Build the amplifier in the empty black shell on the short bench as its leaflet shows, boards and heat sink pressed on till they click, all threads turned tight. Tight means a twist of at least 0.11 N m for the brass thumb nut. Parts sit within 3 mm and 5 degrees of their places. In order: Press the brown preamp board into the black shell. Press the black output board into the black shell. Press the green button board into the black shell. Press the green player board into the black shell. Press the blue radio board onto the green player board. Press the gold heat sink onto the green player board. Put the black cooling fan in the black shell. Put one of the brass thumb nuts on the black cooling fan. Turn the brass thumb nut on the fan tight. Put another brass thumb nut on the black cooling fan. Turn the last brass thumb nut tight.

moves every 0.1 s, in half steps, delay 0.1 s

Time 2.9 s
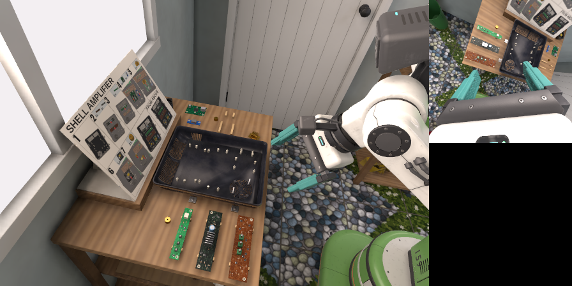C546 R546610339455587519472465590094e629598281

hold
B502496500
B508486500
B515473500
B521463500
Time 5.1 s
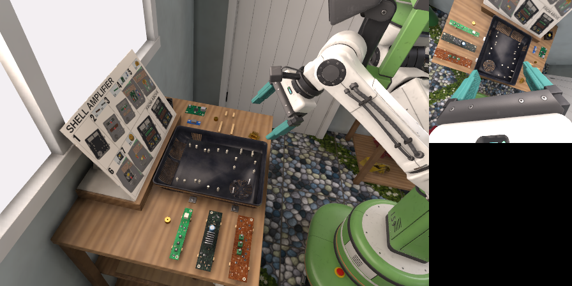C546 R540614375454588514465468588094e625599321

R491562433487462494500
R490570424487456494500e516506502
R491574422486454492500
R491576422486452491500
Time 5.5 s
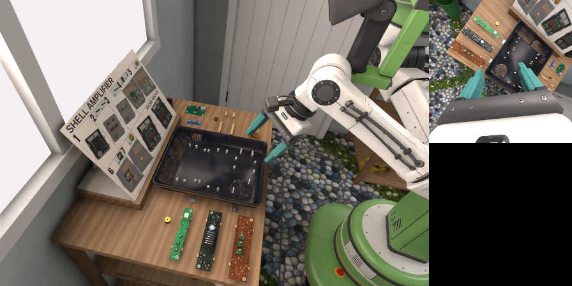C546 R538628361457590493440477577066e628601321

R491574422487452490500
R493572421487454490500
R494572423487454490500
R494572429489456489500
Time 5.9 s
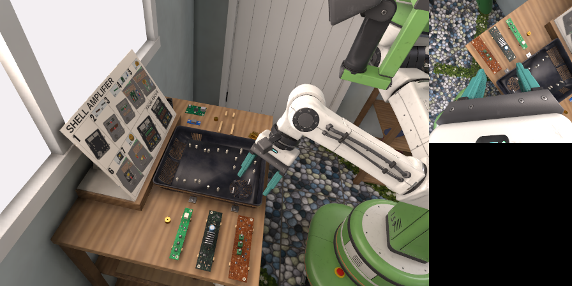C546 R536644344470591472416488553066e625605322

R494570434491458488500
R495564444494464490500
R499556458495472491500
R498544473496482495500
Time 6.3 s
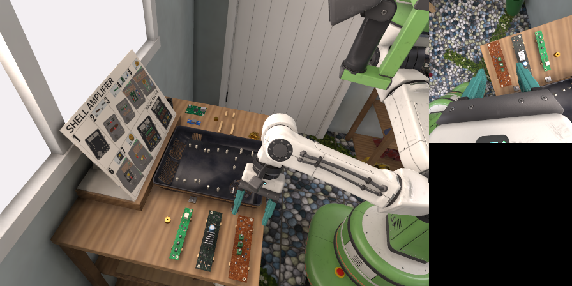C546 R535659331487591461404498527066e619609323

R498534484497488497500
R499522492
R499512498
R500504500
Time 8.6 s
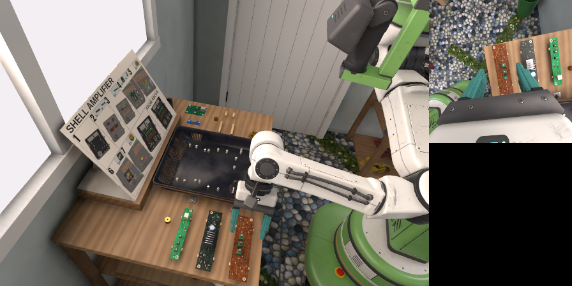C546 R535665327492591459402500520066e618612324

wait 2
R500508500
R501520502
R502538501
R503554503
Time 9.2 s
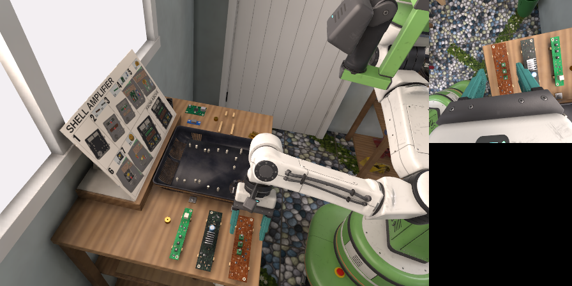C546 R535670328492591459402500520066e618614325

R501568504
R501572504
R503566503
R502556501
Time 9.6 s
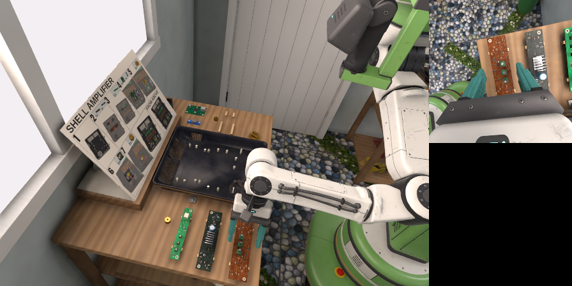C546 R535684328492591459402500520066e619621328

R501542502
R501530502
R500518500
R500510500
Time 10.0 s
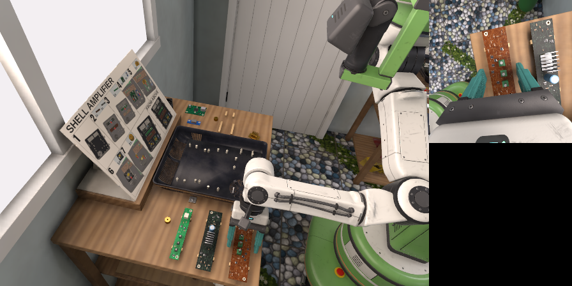C546 R535692328492591459402500520066e619625329

R500504500
hold
R500500500500500500472
hold
hold
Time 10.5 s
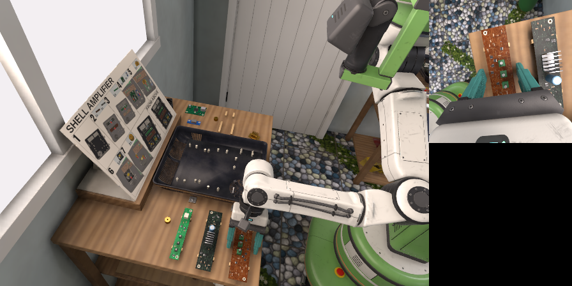C546 R535692328492591459402500520066e619625329

hold
hold
hold
hold
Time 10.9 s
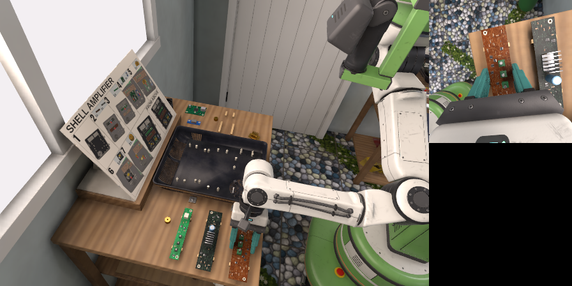C546 R535692328492591459402500520049e619625329

hold
R500490500
R500480500
R500460500
R501444502
R500430506
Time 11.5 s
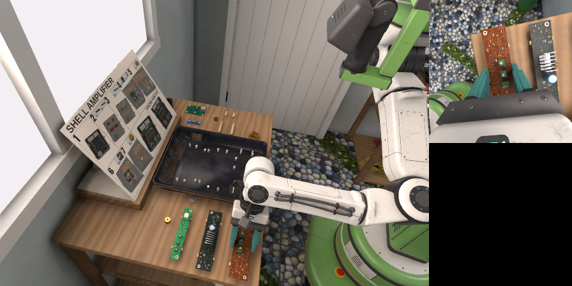C546 R535686328492591459402500520049e619621328

R496426518
R491434536
R486452555
R479472576
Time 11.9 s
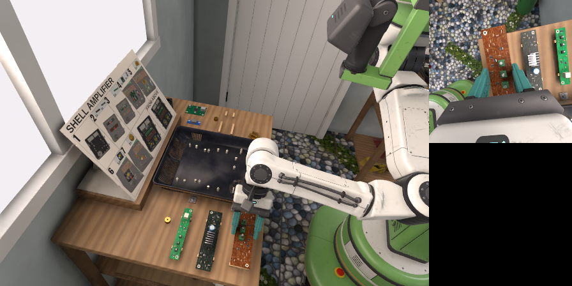C546 R534672334491591459402500520049e614616326

R474486592e430488508
R473494602e415464506
R474498604e405444507
R474500606e395438517
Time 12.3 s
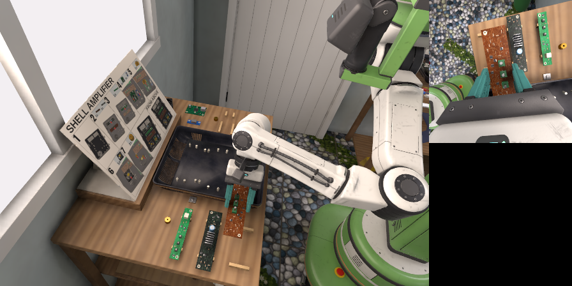C546 R528669353491591458402500520049e597610328

R474498606e394450530
R472498605e397462542
R474500604e404476550
R474506598e410480557
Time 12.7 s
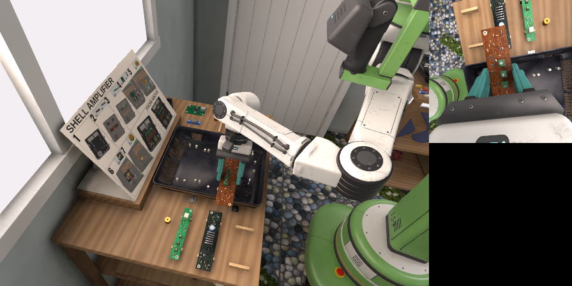C546 R523669376492591458402500520049e574601337

R477516587e424490555
R483528569
R487536551
R494542531
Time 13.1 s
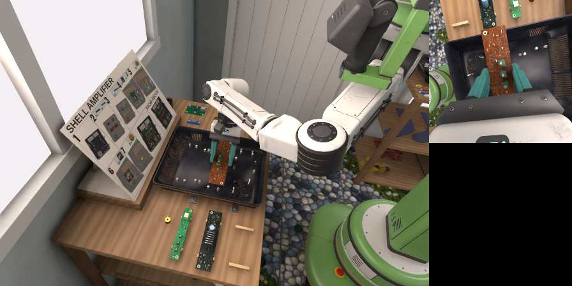C546 R518674393492591459402501520049e561603347

R497538513
R499528504
R498516501
hold
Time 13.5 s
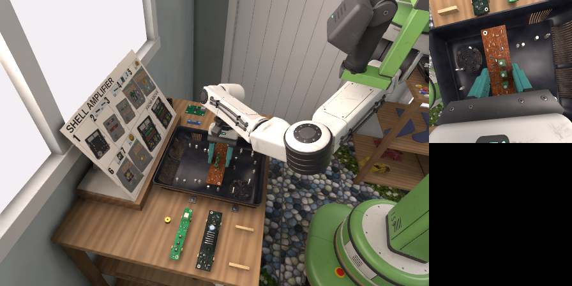C546 R517681396492591459402500520049e561607350

hold
hold
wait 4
R502502501
R501506504
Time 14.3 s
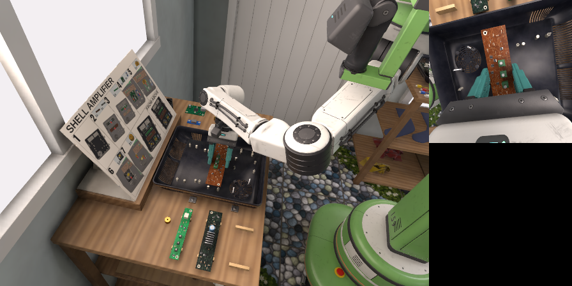C546 R518682396492591459402500520049e561607350

R502508506
R502508506
R501508504501500502500
R501508504
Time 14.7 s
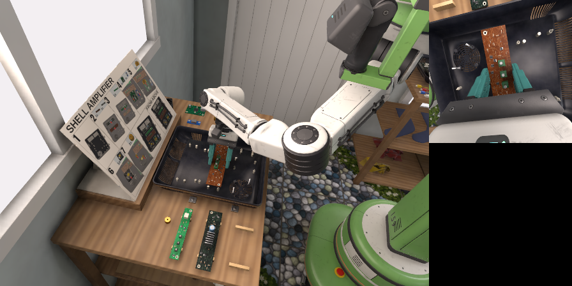C546 R518684397491591459402500520049e560609350

R501508504
R502510506
R502510506
R502510506
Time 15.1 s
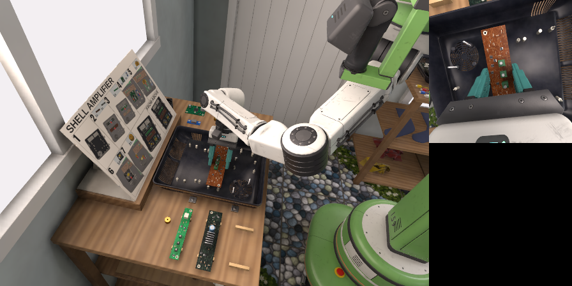C546 R518686398491591459402500520049e560610351

R501508504
R501508504
R501508502
R501510502
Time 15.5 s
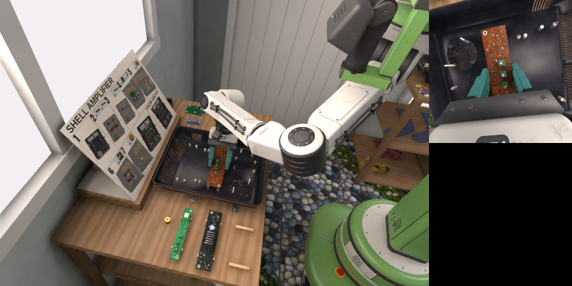C546 R518688399491591459402500520049e560611352

R500510500
R500510500
R500510500
R502510499
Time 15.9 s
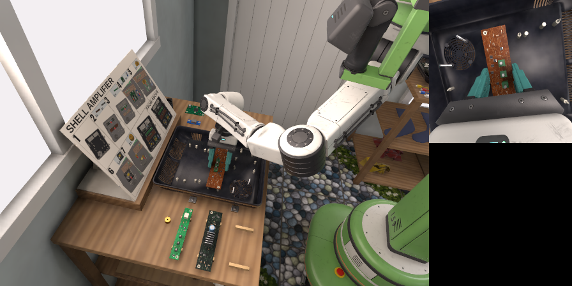C546 R518690398491591459402499520049e560613352

R502510499
R500510500
R501514502
R501516502
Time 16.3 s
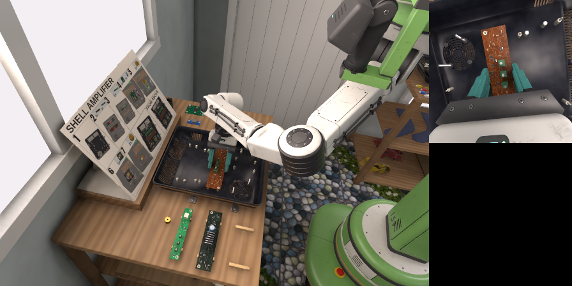C546 R518691398491591458402500520049e560613353

R502518501
R500500500500500500500
hold
hold
R501500502
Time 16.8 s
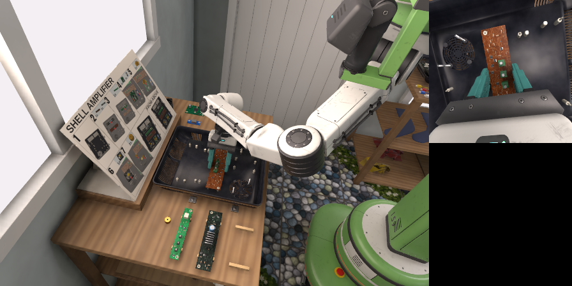C546 R518691398492591458402500520049e560613353

hold
hold
R502498501
hold
R502496501
hold
hold
R500498500
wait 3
R500500500500500500510
R500500500500500500507
hold
hold
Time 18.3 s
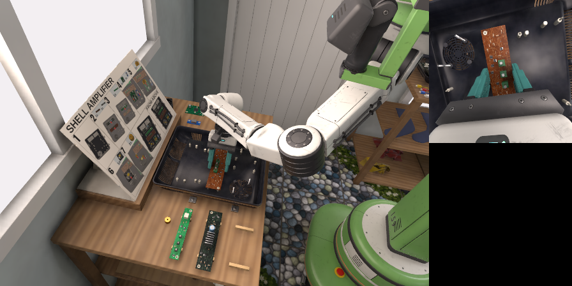C546 R518691398492591459402500520054e560613353

hold
hold
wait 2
R502490501
R502478501
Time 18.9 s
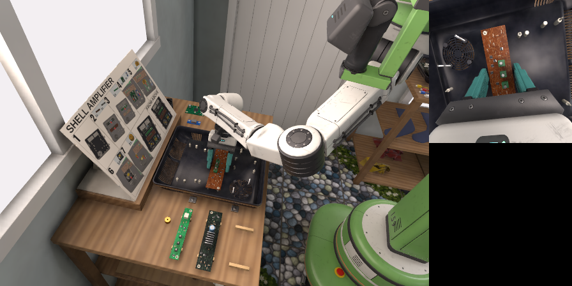C546 R518691398492591459402500520056e560613353

R502460499
R499448496
R498440484
R498436469500500500503
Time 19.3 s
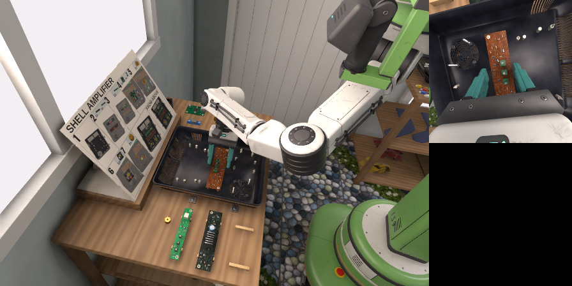C546 R518682398492591459402500520056e560607350

R497442449
R494454431
R492468415
R491478401498500501500
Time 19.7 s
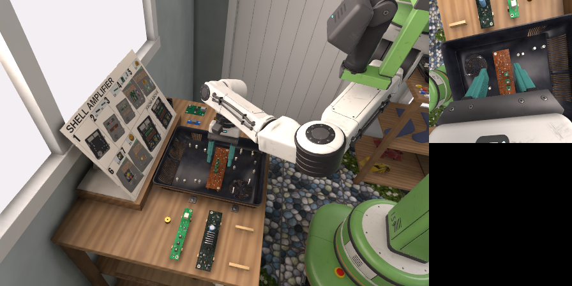C546 R517671386491591459402500520059e568600341

R490482393e562484453
R490482391e561482457
R490482391
R490482393498500501500
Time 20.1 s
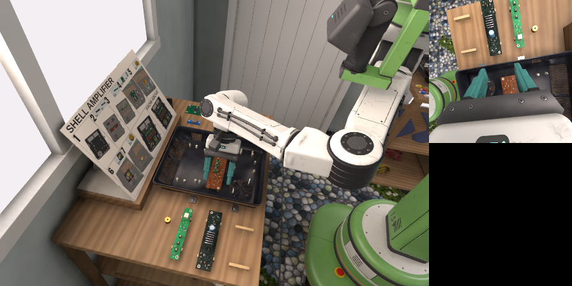C546 R515667364491590458402500520059e580595332

R490484393
R489486397
R491492411499500502500e537502484
R494500429
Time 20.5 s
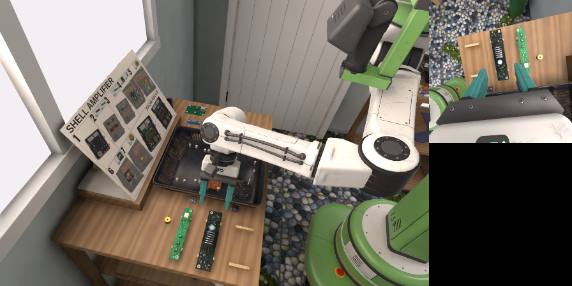C546 R513664341491590457402500520059e590593327

R497510451
R499512471
R499512488
R499510496
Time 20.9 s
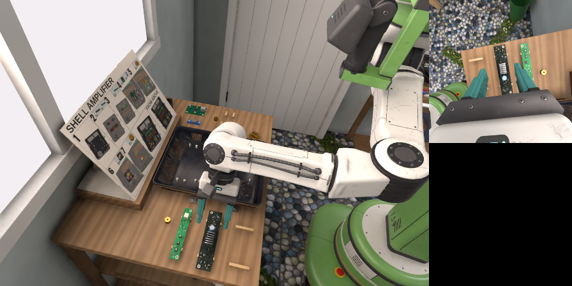C546 R512666332491590457402499520059e592595326

R500506500
hold
hold
hold
hold
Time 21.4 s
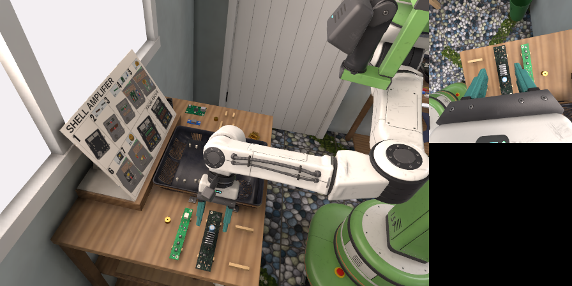C546 R512667332490590457402499520059e592595326

hold
R500500500
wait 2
R501508502
R501518502
R501536502
R501552502
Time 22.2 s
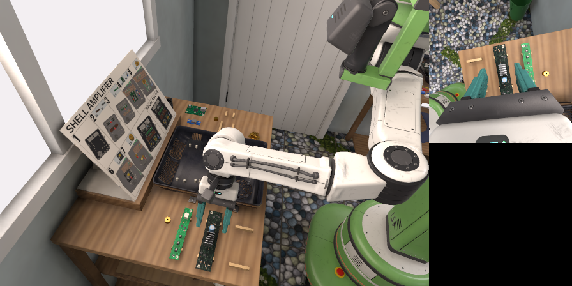C546 R512671332491590457402499520059e592598327

R499564504
R499568504498498499500
R501562502
R501552502500500500500
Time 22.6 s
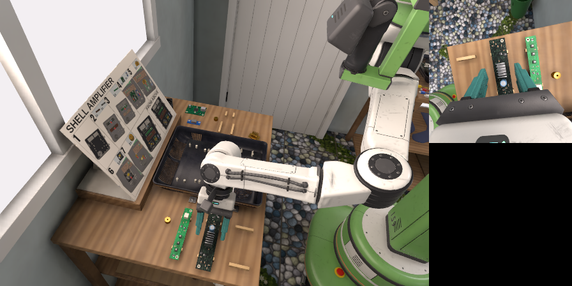C546 R512685333492589456402500519059e590606329

R501538502
R500528500
R500516500
R502510499
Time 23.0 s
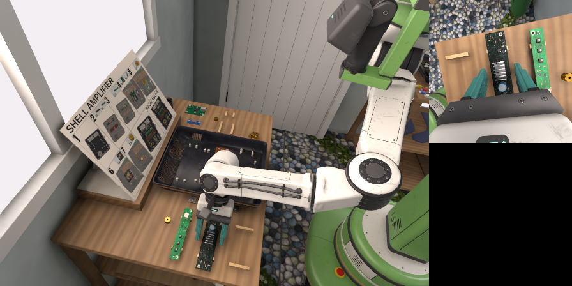C546 R512691333491590456402500520059e589610331

hold
hold
R500498500500500500471
hold
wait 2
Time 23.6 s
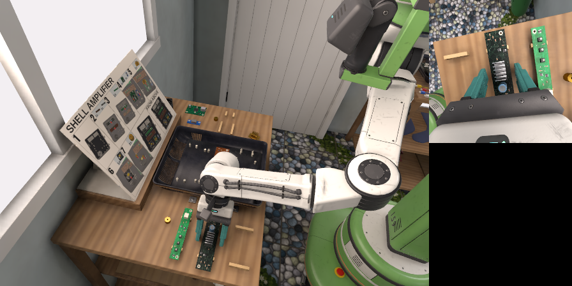C546 R512692333491590456402500520059e589610331

R500500500
hold
hold
hold
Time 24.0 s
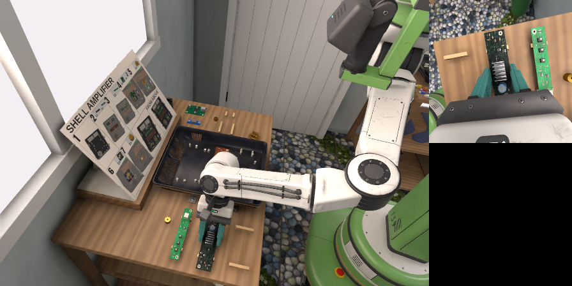C546 R512692333491590456402500520041e589610331

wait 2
R500492500
R500480500
R500462500
R501446502e501464489
R498432507
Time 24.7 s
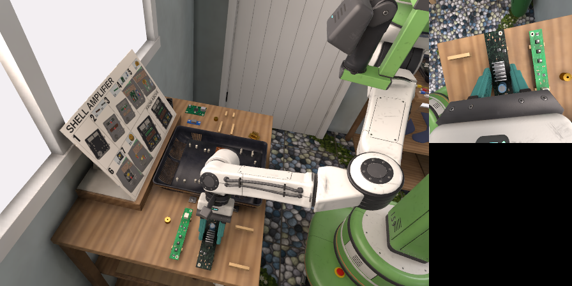C546 R512687333491590457402500520041e590606329

R496426516
R490434534
R485448552
R478468572
